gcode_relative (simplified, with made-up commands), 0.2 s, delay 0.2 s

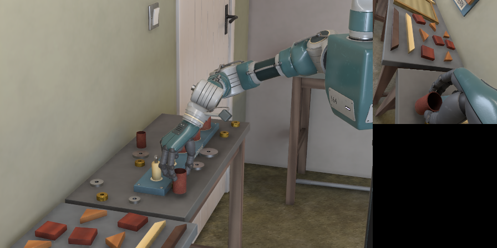R 530 -54 68, 0 0 -100, 93 37 0, 30, tips 14 22 124, 24 67 125, 6 68 125, -10 40 61, -21 40 55. Base. Camera 896 1414 752, -24 -91 -34, -97 25 0

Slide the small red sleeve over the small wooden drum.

G91 G1 X-2.8 Y-35.2 Z27.1 A0.0 B0.0 C0.0 S15.6
M100 (ring) 0.1 0.9 -1.0
M100 (little) -0.1 0.6 -1.0
